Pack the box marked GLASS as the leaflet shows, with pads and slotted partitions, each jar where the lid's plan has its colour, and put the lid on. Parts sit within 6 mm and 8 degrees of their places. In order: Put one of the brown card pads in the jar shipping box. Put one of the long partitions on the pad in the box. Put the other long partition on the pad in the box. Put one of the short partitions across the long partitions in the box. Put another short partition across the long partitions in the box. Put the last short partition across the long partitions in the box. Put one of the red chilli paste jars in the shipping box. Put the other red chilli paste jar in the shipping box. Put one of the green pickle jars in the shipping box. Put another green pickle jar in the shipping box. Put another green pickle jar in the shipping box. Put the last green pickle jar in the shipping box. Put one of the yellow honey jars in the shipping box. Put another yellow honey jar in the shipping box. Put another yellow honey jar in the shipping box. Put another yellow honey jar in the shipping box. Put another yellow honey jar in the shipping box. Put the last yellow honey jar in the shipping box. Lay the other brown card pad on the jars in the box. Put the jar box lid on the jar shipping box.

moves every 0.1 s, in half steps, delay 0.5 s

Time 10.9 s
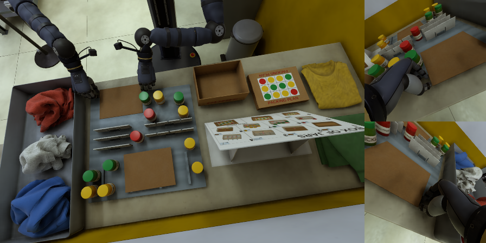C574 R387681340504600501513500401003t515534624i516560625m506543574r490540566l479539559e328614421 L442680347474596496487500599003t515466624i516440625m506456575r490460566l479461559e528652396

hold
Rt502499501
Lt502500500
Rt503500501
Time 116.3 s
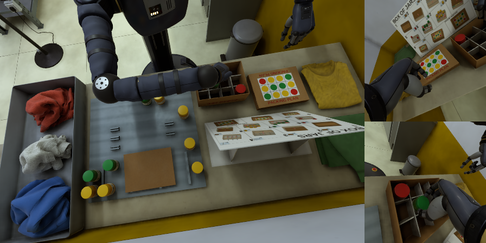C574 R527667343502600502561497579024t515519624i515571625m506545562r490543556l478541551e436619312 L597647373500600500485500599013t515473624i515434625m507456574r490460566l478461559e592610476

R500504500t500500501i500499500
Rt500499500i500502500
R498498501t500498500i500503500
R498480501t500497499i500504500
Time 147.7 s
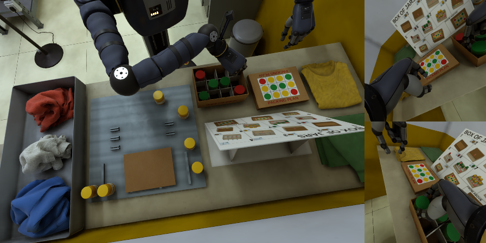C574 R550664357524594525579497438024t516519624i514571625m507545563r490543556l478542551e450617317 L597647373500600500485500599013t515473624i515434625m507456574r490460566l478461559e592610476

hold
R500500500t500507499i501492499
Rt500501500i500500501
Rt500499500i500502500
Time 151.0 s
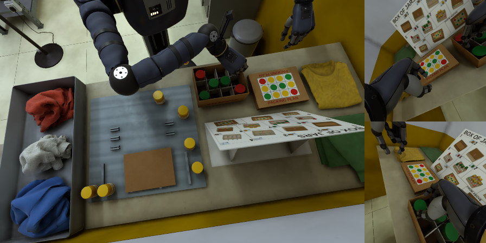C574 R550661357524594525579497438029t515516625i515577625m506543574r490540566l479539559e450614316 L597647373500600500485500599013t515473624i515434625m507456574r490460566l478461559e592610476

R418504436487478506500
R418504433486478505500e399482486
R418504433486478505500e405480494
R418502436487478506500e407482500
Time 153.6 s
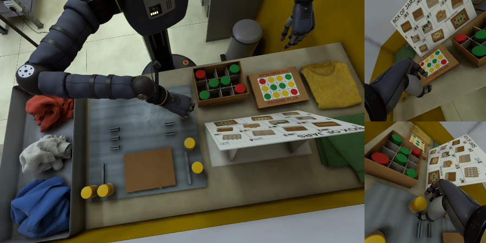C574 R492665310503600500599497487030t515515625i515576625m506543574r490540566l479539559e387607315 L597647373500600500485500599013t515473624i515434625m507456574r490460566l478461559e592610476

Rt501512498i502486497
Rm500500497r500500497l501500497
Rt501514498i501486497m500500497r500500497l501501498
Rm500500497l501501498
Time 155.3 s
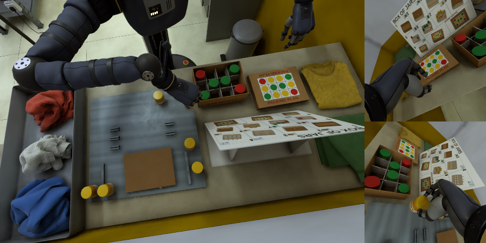C574 R504646316503600499596497471024t515519624i515571625m506544563r490542557l478542552e399595312 L597647373500600500485500599013t515473624i515434625m507456574r490460566l478461559e592610476

R542510521499506498500e551494506
R520518510500504500500
R505514504500502500500
hold
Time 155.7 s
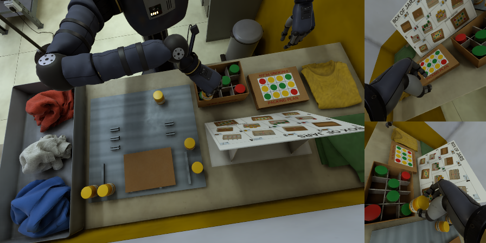C574 R522645325502600499592498461024t515519624i515571625m506545563r490543556l478542551e420592311 L597647373500600500485500599013t515473624i515434625m507456574r490460566l478461559e592610476

hold
hold
hold
hold
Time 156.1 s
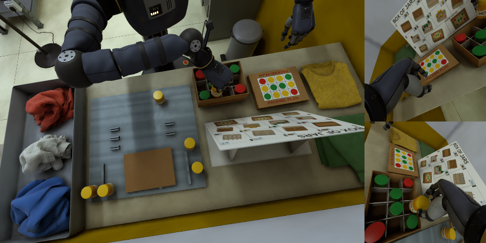C574 R528648328503600499591497458024t515519624i515571625m506545563r490543556l478542551e428592312 L597647373500600500485500599013t515473624i515434625m507456574r490460566l478461559e592610476

hold
R502512503500498500500
R503528508499496498500
R502548506
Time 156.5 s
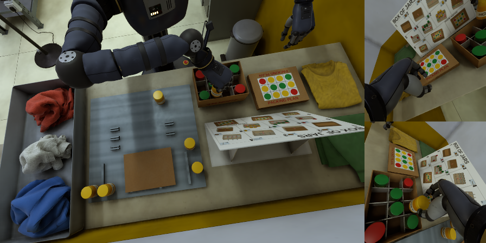C574 R528648328503600499591497458024t515519624i515571625m506545563r490543556l478542551e428592312 L597647373500600500485500599013t515473624i515434625m507456574r490460566l478461559e592610476

R501558502
R500556500
R500546500e506522498
R500536500
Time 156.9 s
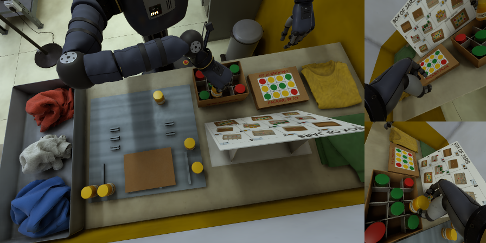C574 R528652329503600498592496460024t515519624i515571625m506545563r490543556l478542551e428594312 L597647373500600500485500599013t515473624i515434625m507456574r490460566l478461559e592610476

R498528501
R498516501
hold
hold
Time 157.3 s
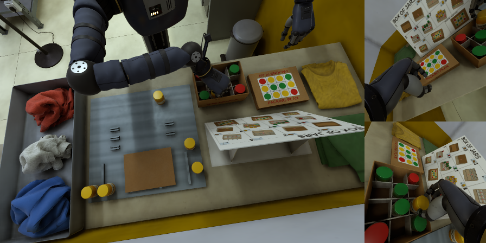C574 R529662329503600499592496460024t515519624i515571625m506545563r490543556l478542551e430601311 L597647373500600500485500599013t515473624i515434625m507456574r490460566l478461559e592610476

hold
hold
R500502500t500507499i501493499
R500504500t499500500i500499500
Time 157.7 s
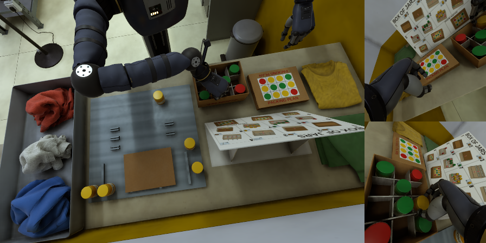C574 R529666329503600498592496460024t515519624i515571625m506545563r490543556l478542551e430603310 L597647373500600500485500599013t515473624i515434625m507456574r490460566l478461559e592610476

Rt500498500i500501500
R500498500t500497500i500503500
R498480501t500497500i500504500
R496460498500498500500t500493500i500509500m500499503r500499502l500499501
R484456482500486500500t500491500i500512500m500499507r500496503l500500503
R468462462500474500500m500498507r500499505l500499504
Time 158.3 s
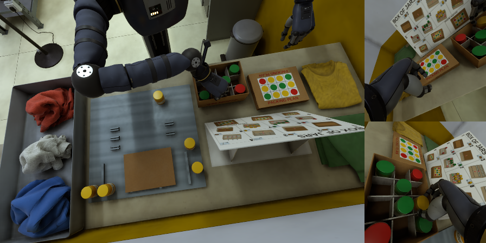C574 R529667329503600499592496460027t515517624i515573625m506545563r490543556l478542551e430604310 L597647373500600500485500599013t515473624i515434625m507456574r490460566l478461559e592610476

R449478438501468502500m500500506r500499503
R437494425501466502500m500500505r500501505l501498505e416498499
R432502418500466500500r500499505l501498503
R432502418500466500500r500499505l501499503
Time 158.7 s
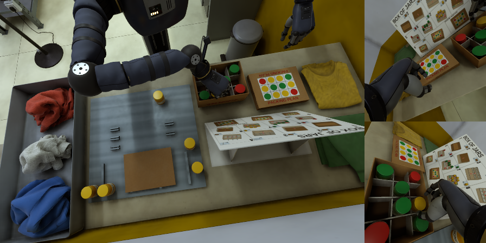C574 R526660326503600499594496467039t515509624i515583625m506544568r490541558l478541553e427600310 L597647373500600500485500599013t515473624i515434625m507456574r490460566l478461559e592610476

R433502420500464500500r500500502
R433502420500464500500r500500501l500500501
R442504416500464500500l500500501
R456506414498464501500
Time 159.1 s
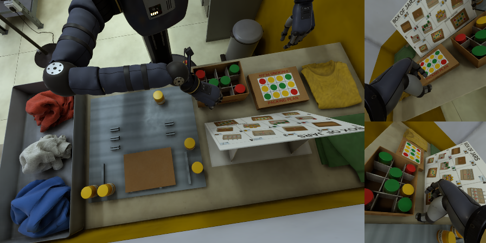C574 R515658312503600500599497488043t515507624i515586625m506543573r490541563l479539558e410600310 L597647373500600500485500599013t515473624i515434625m507456574r490460566l478461559e592610476

R477508416498466501500
R496510422500470500500e556512492
R504510440500476500500e557504494
R508506460498484501500e548506495 Le498498501
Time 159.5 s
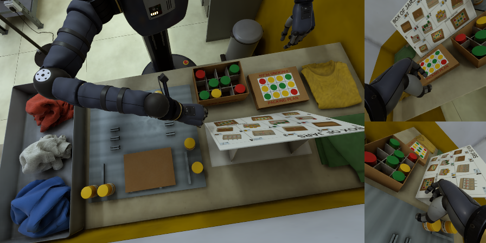C574 R499659292503600501598496517043t515507624i515586625m506543574r490540566l479539559e400608311 L596647373500600500485500599013t515473624i515434625m507456574r490460566l478461559e592610476

R505502479
hold
hold
hold
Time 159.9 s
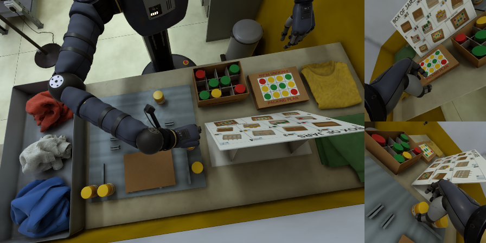C574 R498660278504600502593496535043t515507624i515586625m506543574r490540566l479539560e410612309 L597647373500600500485500599013t515473624i515434625m507456574r490460566l478461559e592611476

hold
R500514500t500508500i500491500
R499526498t500512500i500488500
R499530498t500511500i500488500
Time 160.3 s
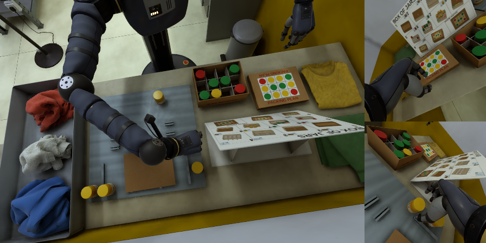C574 R499661275503600501592497538043t515507624i515586625m506543574r490540566l479539560e413613309 L597647373500600500485500599013t515473624i515434625m507456574r490460566l478461559e592610476

R499526498t500510500i500493500
R500514500t500508500i500495500
R500504500t500498500i500498500
Rt501502499i501492499m500500499r500500499l500500499
Rt501508498i502487497m500500497r500500497l501500497
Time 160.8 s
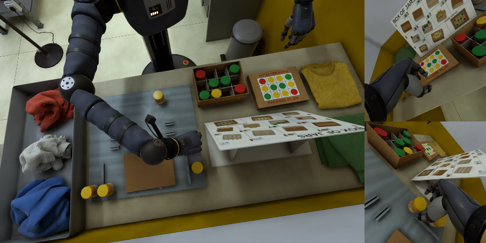C574 R499664275503600501592497538031t515515624i515577625m506543574r490540566l479539560e414615309 L597647373500600500485500599013t515473624i515434625m507456574r490460566l478461559e592610476

Rt501512498i502486497
Rt501515498i501485497m500500497r500500497
Ri501486497m500500497r500500497l501500498
Rm500500497l500500498
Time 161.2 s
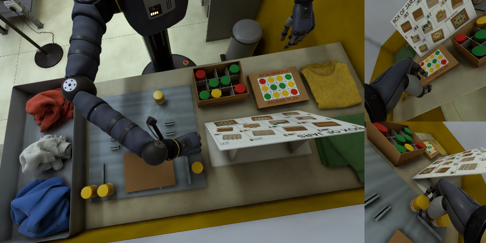C574 R499667275503600501592497538025t515518624i515573625m506543573r490540565l479539559e414616309 L597647373500600500485500599013t515473624i515434625m507456574r490460566l478461559e592610476

R500496500500498500500m500500497r500500497l500500498
R500480500500494500500t501514497m500500497r500500497l500500498
R501458502499490498500
R503432510499482498500m500500497r500501497l500501498
R505418524500474500500e519460499 Le500500500
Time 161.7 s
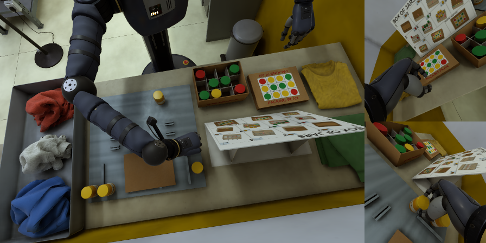C574 R499667275503600501592497538023t515519624i515571625m506544569r490540562l479539556e414616309 L597647373500600500485500599013t515473624i515434625m507456574r490460566l478461559e592610476

R511422546500470500500e514458500
R517438569500468500500m500501498r499501499l500501499
R520462587501468502500
R521482595501470502500
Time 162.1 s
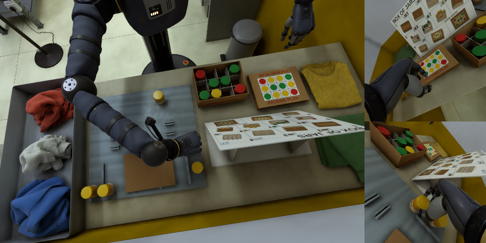C574 R499659276503600501589497546023t515519624i515571625m506544566r491540558l479540553e415613309 L597647373500600500485500599013t515473624i515434625m507456574r490460566l478461559e592610476

R522494600500474500500r500502499l500501499
R522498600500474500500e506494501
R522498600501474502500
R522498600501476502500
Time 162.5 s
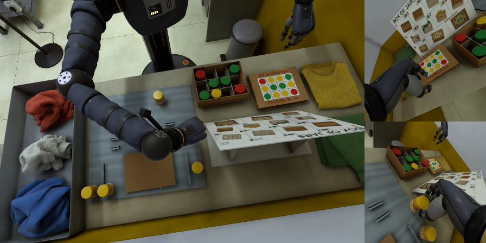C574 R502646287503600501578497563024t515519624i515571625m506544563r490541557l478541552e417606309 L597647373500600500485500599013t515473624i515434625m507456574r490460566l478461559e592609476

R522498600502476499500
R521500598502474499500e528500502
R521500591502476499500e534496503
R518502578500480500500e530498504
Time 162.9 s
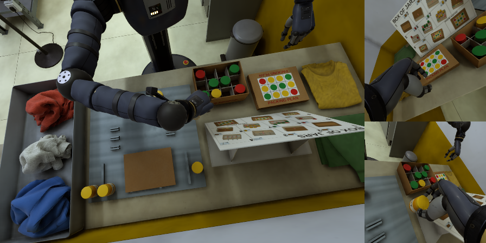C574 R506645309502600501563498577024t515519624i515571625m506545563r490543556l478542551e419606309 L597647373500600500485500599013t515473624i515434625m507456574r490460566l478461559e592611476

R511512553500488500500e524506503
R505520528501494502500e516510501
R501514509e506508501 Le498498501
R501504502502500499500e500504500
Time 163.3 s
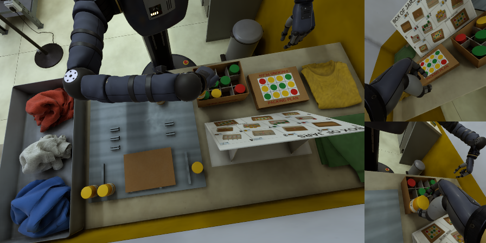C574 R512645333502600502546497589024t515519624i515571625m506545563r490543556l478542551e425605310 L597647373500600500485500599013t515473624i515434625m507456574r490460566l478461559e592610476

Re500502500
hold
hold
hold
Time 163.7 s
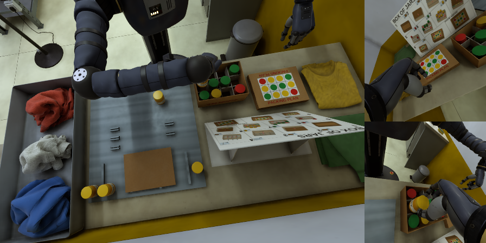C574 R513648340501600502540498592024t515519624i515571625m506545563r490543556l478542551e429607310 L597647373500600500485500599013t515473624i515434625m507456574r490460566l478461559e592609476

hold
R497516500
R497536502
R497552502500498500500
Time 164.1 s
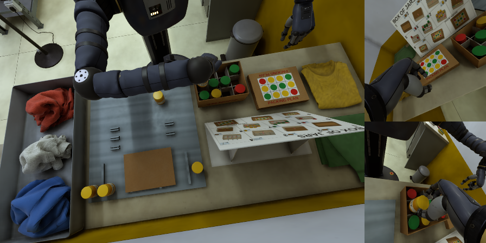C574 R514648340501600503540497592024t515519624i515571625m506545563r490543556l478542551e429607310 L597647373500600500485500599013t515473624i515434625m507456574r490460566l478461559e592610476

R498556501
R500552500e496522501
R500542500e496514501
R500534500
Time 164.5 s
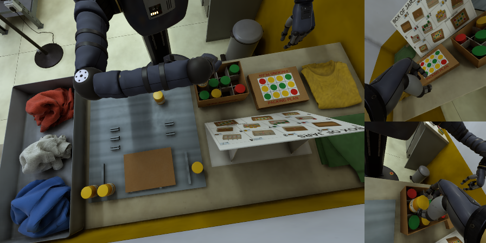C574 R513651340501600503540497592024t515519624i515571625m506545563r490543556l478542551e428609310 L597647373500600500485500599013t515473624i515434625m507456574r490460566l478461559e592610476

R500528500
R500514500
hold
hold
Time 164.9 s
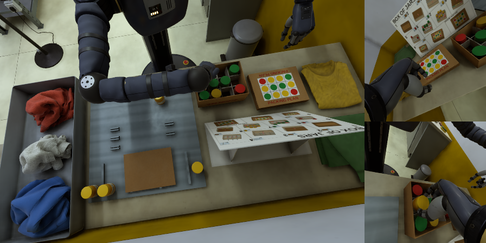C574 R513662340501600503539497592024t515519624i515571625m506545563r490543556l478542551e428614310 L597647373500600500485500599013t515473624i515434625m507456574r490460566l478461559e592609476

hold
hold
R500502500t500507499i501493499
R500504500t501500500i500499500
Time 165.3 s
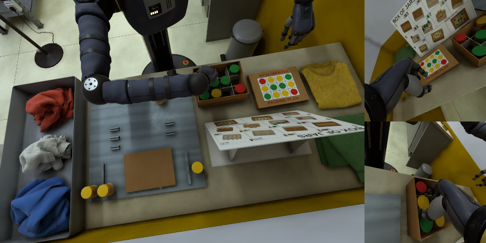C574 R513667340501600503539497592024t515519624i515571625m506545563r490543556l478542551e428617310 L597647373500600500485500599013t515473624i515434625m507456574r490460566l478461559e592609476

Rt500498500i500502500
R500500500t500497500i500503500
R500484500t500497500i500504500
R496464498500502500500t500492500i500508500m500499503r500499502l500499501
R477454495500510500500t500490500i500512500m500499506r500497503l501497503
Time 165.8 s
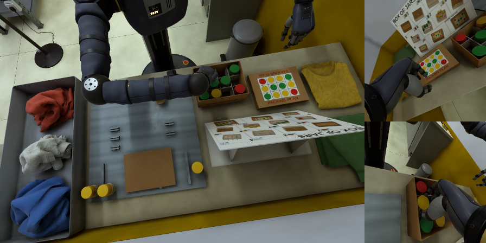C574 R513667340501600503539497592026t516518624i515572625m506545563r490543556l478542551e428617310 L597647373500600500485500599013t515473624i515434625m507456574r490460566l478461559e592609476

R454458491500520500500m500500507r500499505l500499504e438472492
R430476484499526498500t500495500m500500506r500499503l500499503e406482496
R412496479500526500500m500500506r500501505l501499506e389494503 Le500498500
R404506475502526499500r500499505e380496511
R404508475500526500500r500499505
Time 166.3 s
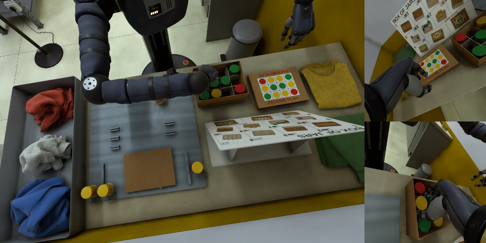C574 R512661340501600503542497591036t515511624i515581625m506544565r490542557l478541552e425614310 L597647373500600500485500599013t515473624i515434625m507456574r490460566l478461559e592609476

R403506478501526502500
R405504477501526502500t500501500
R412506479500524500500
R423506481500520500500
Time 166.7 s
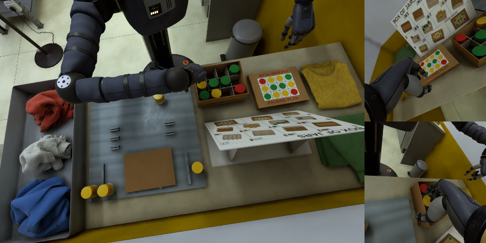C574 R496659336502600502557497582044t515506624i515587625m506544572r490541562l479539557e403611310 L597647373500600500485500599013t515473624i515434625m507456574r490460566l478461559e592610476

R444504486501514502500
R463502489501510502500e465490523
R482500496e482494513
R494500499e495500503
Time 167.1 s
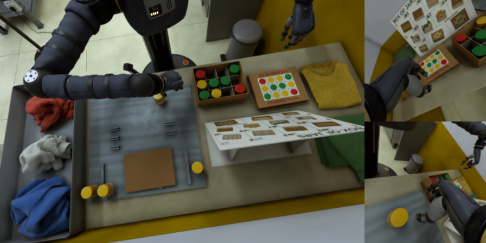C574 R476660331503600502572497569044t515506624i515587625m506544574r490540566l479539559e378612319 L597647373500600500485500599013t515473624i515434625m507456574r490460566l478461559e592610476

hold
hold
hold
R500514500t500508500i500491500
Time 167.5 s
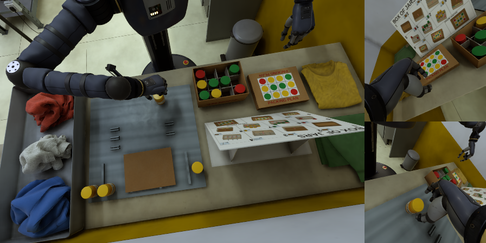C574 R464660329503600502579497561043t515507624i515587625m506544574r490540566l479539559e368611325 L597647373500600500485500599013t515473624i515434625m507456574r490460566l478461559e592610476

R500528500t500512500i500488500
R500530500500502500500t500511500i500488500
R501524502t500510500i500490500
R501514502t500508500i500495500
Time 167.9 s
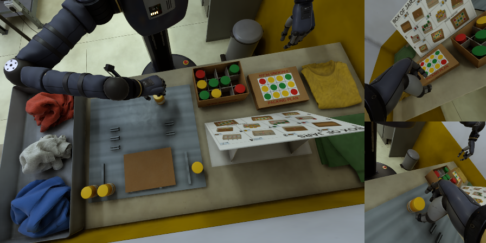C574 R464661329503600502579497561043t515507624i515587625m506544574r490540566l479539559e369612324 L597647373500600500485500599013t515473624i515434625m507456574r490460566l478461559e592610476

Rt500498500i500498500
Rt501503499i501493498m500500499r500500499l500501499
Rt501509498i501488497m500500497r500500497l500500497
Rt501512498i501487497l501500497
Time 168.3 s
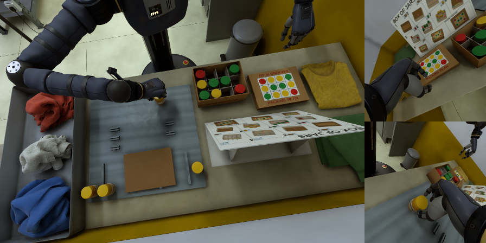C574 R465666329503600502579497561025t515519624i515574626m506544574r490540566l479539559e369613324 L597647373500600500485500599013t515473624i515434625m507456574r490460566l478461559e592610476

Rt501515497i501486497m500500497r500500497l501500497
Rm500500497r500500497l501501497
Rm500500497
R500498500m500500497r500500497l500500498
R500480500m500500497r500500497l500500498
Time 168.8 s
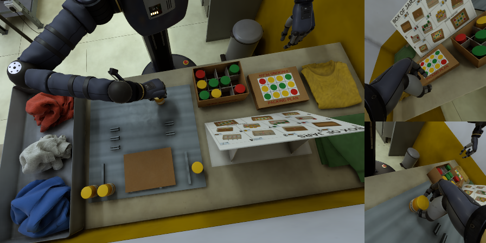C574 R465667329503600502579497561024t515519624i515571625m506544571r490540563l479539557e369614324 L597647373500600500485500599013t515473624i515434625m507456574r490460566l478461559e592610476

R501458502
R508436504500498500500m500500497r500501498l500501498
R521420509e520470486 Le502500499
R543422519500498500500
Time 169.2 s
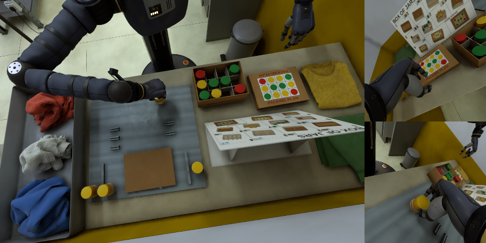C574 R465667329503600502579497561023t515520624i515572625m506544567r490540560l479540554e369614324 L597647373500600500485500599013t515473624i515434625m507456574r490460566l478461559e592610476

R564436528500498500500m500501498r499501499l500501499
R579460535501498502500
R588482538500498500500e588478462
R593494542r500501499
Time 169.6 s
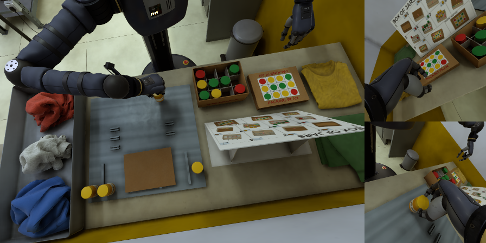C574 R467654330503600502579497561023t515520624i515572625m506544565r491541558l479540552e371610323 L596647373500600500485500599013t515473624i515434625m507456574r490460566l478461559e592610476

R592498543500498500500
R592498543
R593500542500498497500e598484486
R591500541
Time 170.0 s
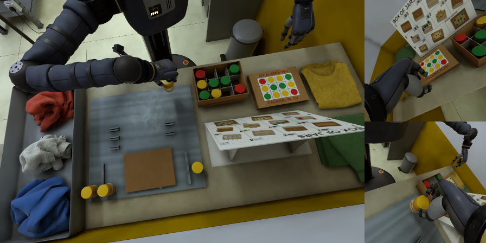C574 R483645337502600502578497563024t515520624i515572625m506545563r490541557l478541551e387604315 L597647373500600500485500599013t515473624i515434625m507456574r490460566l478461559e592610476

R589498539499498498500
R584498539
R572502532
R547512521e549498507
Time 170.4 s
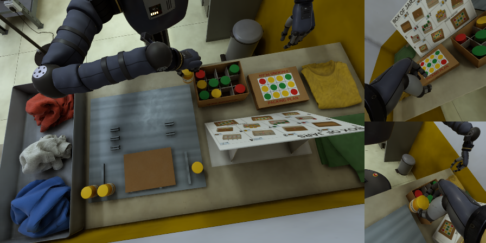C574 R506645347502600502577497564024t515520624i515572625m506545563r490542556l478541551e409601310 L597647373500600500485500599013t515473624i515434625m507456574r490460566l478461559e592610476

R524520510
R508514504
hold
hold
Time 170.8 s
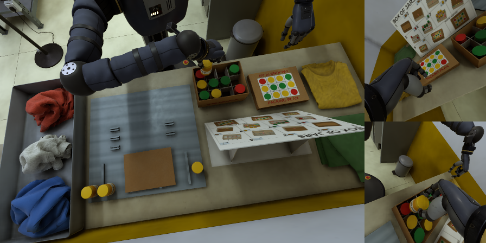C574 R523645355502600502576498565024t515520624i515572625m506545563r490542556l478541551e429600311 L597647373500600500485500599013t515473624i515434625m507456574r490460566l478461559e592610476

hold
Rt500513498r500501500
hold
hold
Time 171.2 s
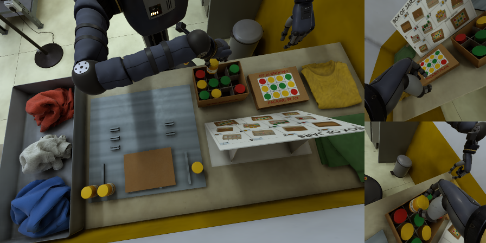C574 R525648355502600502576497565024t515520624i515572625m506545563r490542556l478541551e432601311 L597647373500600500485500599013t515473624i515434625m507456574r490460566l478461559e592610476

R499516498
R497536500500498500500
R497550500
R500556500
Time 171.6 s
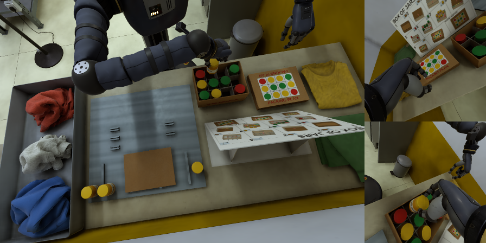C574 R525648355502600502576497565024t515519624i515571625m506545563r490543556l478541551e432601311 L597647373500600500485500599013t515473624i515434625m507456574r490460566l478461559e592610476

R500550500e499522498
R500540500e503514500
R498532501
R498526501
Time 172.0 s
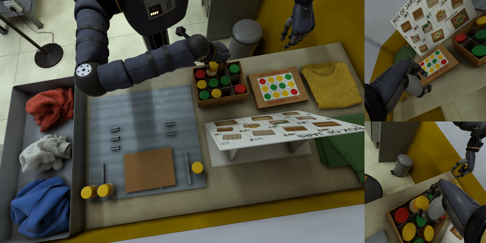C574 R524656355502600502576497565024t514519624i515571625m506545563r490543556l478541551e432605311 L597647373500600500485500599013t515473624i515434625m507456574r490460566l478461559e592610476

R500514500
R500504500
hold
hold
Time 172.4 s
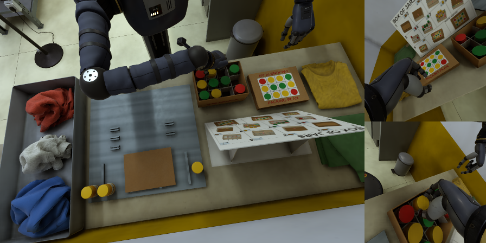C574 R524664355502600502576497565024t514519624i515571625m506545563r490543556l478541551e432609311 L597647373500600500485500599013t515473624i515434625m507456574r490460566l478461559e592611476

hold
R500502500t500507499i501493499
R500504500t501500500i500499500
Rt500498500i500501500
